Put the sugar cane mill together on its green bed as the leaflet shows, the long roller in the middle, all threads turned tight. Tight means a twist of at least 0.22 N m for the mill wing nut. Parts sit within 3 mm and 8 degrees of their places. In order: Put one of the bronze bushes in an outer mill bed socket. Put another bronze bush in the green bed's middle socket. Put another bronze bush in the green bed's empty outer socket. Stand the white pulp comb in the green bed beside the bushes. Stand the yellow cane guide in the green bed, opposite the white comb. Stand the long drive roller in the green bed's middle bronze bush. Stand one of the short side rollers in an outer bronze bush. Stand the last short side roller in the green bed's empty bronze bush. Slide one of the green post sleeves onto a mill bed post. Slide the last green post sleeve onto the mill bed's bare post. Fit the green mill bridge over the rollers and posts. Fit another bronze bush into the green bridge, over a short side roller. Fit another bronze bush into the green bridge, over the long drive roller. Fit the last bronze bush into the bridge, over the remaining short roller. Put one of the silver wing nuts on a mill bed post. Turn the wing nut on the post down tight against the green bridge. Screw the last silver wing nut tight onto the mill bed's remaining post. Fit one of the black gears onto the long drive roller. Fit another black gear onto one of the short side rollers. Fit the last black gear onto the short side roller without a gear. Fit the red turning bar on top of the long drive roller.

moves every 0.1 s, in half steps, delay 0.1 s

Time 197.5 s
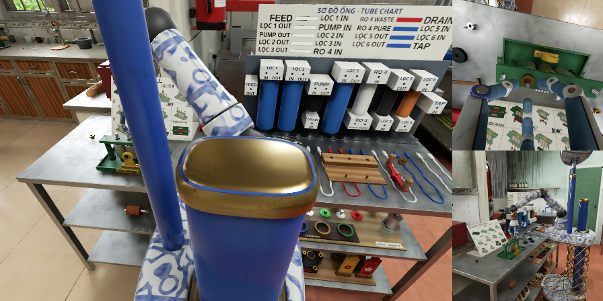C536 R412617449501600499410502544037t500474646i523514647m478513646e460519396

B500499500
B500493500
B500483500
B500472500
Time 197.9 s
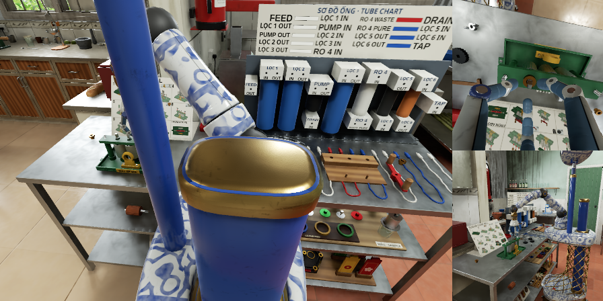C536 R414618449501600499410502544037t500473646i523513647m477513646e461519395

B500461500
B500452500
R503498500 B500446500
B500443500
